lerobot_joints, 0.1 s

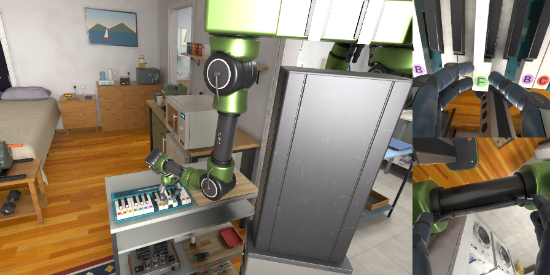R joints -5 77 128 -3 115 2, 274 -199 1612, 0 0 -100, 100 0 0, 126, tips 0 -75 146, 12 74 147, -12 74 147. L joints 58 -4 94 35 -105 69, 302 469 916, -1 3 -100, 54 -84 -3, 18, tips 0 18 145, 12 -17 146, -12 -17 146. Torso joints 815. Base. Camera -619 191 1641, 92 12 -38, 15 -99 6
{"right_j1.pos": -4.5, "right_j2.pos": 76.9, "right_j3.pos": 128.3, "right_j4.pos": -3.2, "right_j5.pos": 114.8, "right_j6.pos": 2.1, "right_grip.pos": 100, "right_thumb_x.pos": 0.0, "right_thumb_y.pos": -74.9, "right_thumb_z.pos": 145.6, "right_index_x.pos": 11.5, "right_index_y.pos": 73.6, "right_index_z.pos": 146.7, "right_middle_x.pos": -11.5, "right_middle_y.pos": 73.6, "right_middle_z.pos": 146.7, "left_j1.pos": 58.5, "left_j2.pos": -4.5, "left_j3.pos": 94.3, "left_j4.pos": 35.5, "left_j5.pos": -104.9, "left_j6.pos": 68.8, "left_grip.pos": 14, "left_thumb_x.pos": 0.0, "left_thumb_y.pos": 17.6, "left_thumb_z.pos": 144.8, "left_index_x.pos": 11.5, "left_index_y.pos": -17.2, "left_index_z.pos": 146.0, "left_middle_x.pos": -11.5, "left_middle_y.pos": -16.8, "left_middle_z.pos": 146.1, "t1.pos": 815.4, "forward.pos": 0.0, "left.pos": 0.0, "turn_left.pos": 0.0}

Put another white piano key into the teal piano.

{"right_j1.pos": -4.5, "right_j2.pos": 76.9, "right_j3.pos": 128.3, "right_j4.pos": -3.2, "right_j5.pos": 114.8, "right_j6.pos": 2.1, "right_grip.pos": 100, "right_thumb_x.pos": 0.0, "right_thumb_y.pos": -74.8, "right_thumb_z.pos": 145.6, "right_index_x.pos": 11.5, "right_index_y.pos": 73.6, "right_index_z.pos": 146.8, "right_middle_x.pos": -11.5, "right_middle_y.pos": 73.6, "right_middle_z.pos": 146.8, "left_j1.pos": 58.5, "left_j2.pos": -4.3, "left_j3.pos": 93.4, "left_j4.pos": 35.3, "left_j5.pos": -104.2, "left_j6.pos": 68.2, "left_grip.pos": 2, "left_thumb_x.pos": 0.0, "left_thumb_y.pos": 7.2, "left_thumb_z.pos": 140.5, "left_index_x.pos": 11.5, "left_index_y.pos": -7.9, "left_index_z.pos": 143.0, "left_middle_x.pos": -11.5, "left_middle_y.pos": -6.5, "left_middle_z.pos": 142.4, "t1.pos": 815.4, "forward.pos": -0.1, "left.pos": 0.0, "turn_left.pos": 0.0}
